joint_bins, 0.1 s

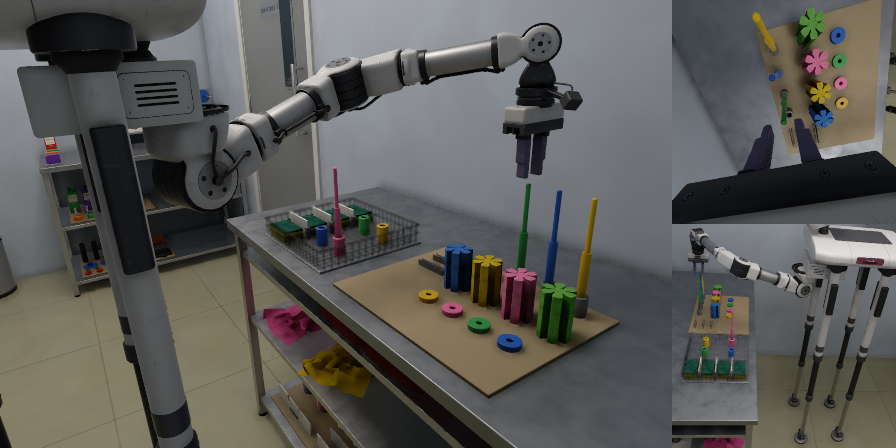R joints -18 109 89 70 72 97 37, 814 -196 260, 1 -1 -100, -100 0 -1, 30. Torso joints 628. Base. Camera 66 -739 471, 47 81 -33, 85 -52 -5

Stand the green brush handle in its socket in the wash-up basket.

128 127 129 129 129 127 128 69 128 128 128 128
